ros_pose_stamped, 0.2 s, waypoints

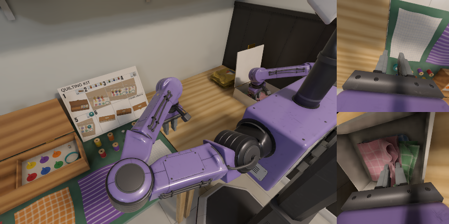R 376 -394 48, 0 -39 -92, 1 92 -39, 17. L 347 287 180, 0 0 -100, -1 100 0, 29. Base. Camera -65 541 717, 64 -38 -67, -53 -85 -2
right_pose: {position: {x: 0.3758, y: -0.3943, z: 0.0479}, orientation: {x: 0.005, y: 0.980, z: -0.199, w: 0.000}}
right_gripper: {position: 0.0172}
left_pose: {position: {x: 0.3469, y: 0.2869, z: 0.1799}, orientation: {x: 0.003, y: -1.000, z: 0.001, w: 0.000}}
left_gripper: {position: 0.0285}
base: {forward: 0.0000, left: 0.0000, turn_left: 0.000}

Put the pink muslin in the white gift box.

right_pose: {position: {x: 0.3758, y: -0.3943, z: 0.0480}, orientation: {x: 0.006, y: 0.980, z: -0.199, w: 0.000}}
right_gripper: {position: 0.0284}
left_pose: {position: {x: 0.3470, y: 0.2869, z: 0.1799}, orientation: {x: 0.003, y: -1.000, z: 0.001, w: 0.000}}
base: {forward: 0.0000, left: 0.0000, turn_left: 0.001}
